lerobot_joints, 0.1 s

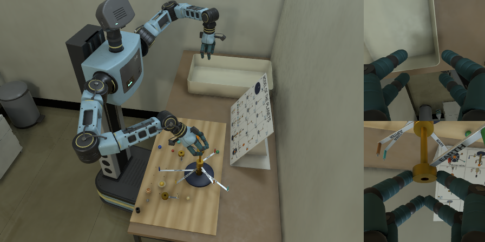R joints 74 71 -74 120 64 -57 -56, 549 -227 206, 63 23 -74, -34 94 0, 26, tips 19 -20 130, 19 22 131, -19 6 126, -19 -6 126. L joints 144 82 -126 114 104 -103 122, 387 371 272, 0 0 -100, 0 -100 0, 43, tips 19 30 131, 19 -29 131, -19 -29 131, -19 29 131. Torso joints 668. Base. Camera 738 -1008 1175, -24 66 -71, 94 34 0
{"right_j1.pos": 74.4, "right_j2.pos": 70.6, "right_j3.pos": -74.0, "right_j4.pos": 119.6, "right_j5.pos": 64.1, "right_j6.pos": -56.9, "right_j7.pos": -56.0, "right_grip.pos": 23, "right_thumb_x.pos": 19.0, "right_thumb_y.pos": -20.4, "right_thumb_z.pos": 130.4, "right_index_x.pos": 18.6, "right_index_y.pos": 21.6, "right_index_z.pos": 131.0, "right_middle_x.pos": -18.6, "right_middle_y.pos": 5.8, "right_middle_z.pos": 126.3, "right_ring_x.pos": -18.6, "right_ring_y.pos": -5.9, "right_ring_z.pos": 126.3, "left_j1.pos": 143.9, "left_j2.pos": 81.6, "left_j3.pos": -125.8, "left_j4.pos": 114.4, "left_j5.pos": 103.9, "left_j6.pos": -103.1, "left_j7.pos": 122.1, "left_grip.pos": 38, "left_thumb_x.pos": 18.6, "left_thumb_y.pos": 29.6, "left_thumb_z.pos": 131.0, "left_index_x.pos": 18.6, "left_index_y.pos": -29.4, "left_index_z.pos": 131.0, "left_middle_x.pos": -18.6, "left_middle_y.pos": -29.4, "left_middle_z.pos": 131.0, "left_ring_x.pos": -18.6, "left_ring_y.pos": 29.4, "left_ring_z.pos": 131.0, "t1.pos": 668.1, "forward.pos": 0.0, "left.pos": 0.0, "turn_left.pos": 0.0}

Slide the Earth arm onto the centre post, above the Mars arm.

{"right_j1.pos": 71.7, "right_j2.pos": 70.6, "right_j3.pos": -75.5, "right_j4.pos": 119.3, "right_j5.pos": 60.6, "right_j6.pos": -54.0, "right_j7.pos": -54.8, "right_grip.pos": 10, "right_thumb_x.pos": 18.9, "right_thumb_y.pos": -3.8, "right_thumb_z.pos": 124.6, "right_index_x.pos": 18.6, "right_index_y.pos": -4.2, "right_index_z.pos": 120.1, "right_middle_x.pos": -18.6, "right_middle_y.pos": -2.2, "right_middle_z.pos": 122.5, "right_ring_x.pos": -18.6, "right_ring_y.pos": 2.1, "right_ring_z.pos": 122.5, "left_j1.pos": 143.9, "left_j2.pos": 81.6, "left_j3.pos": -125.8, "left_j4.pos": 114.4, "left_j5.pos": 103.9, "left_j6.pos": -103.1, "left_j7.pos": 122.1, "left_grip.pos": 38, "left_thumb_x.pos": 18.6, "left_thumb_y.pos": 29.5, "left_thumb_z.pos": 131.3, "left_index_x.pos": 18.6, "left_index_y.pos": -29.4, "left_index_z.pos": 131.5, "left_middle_x.pos": -18.6, "left_middle_y.pos": -29.4, "left_middle_z.pos": 131.5, "left_ring_x.pos": -18.6, "left_ring_y.pos": 29.4, "left_ring_z.pos": 131.5, "t1.pos": 668.1, "forward.pos": 0.0, "left.pos": -0.1, "turn_left.pos": 0.0}
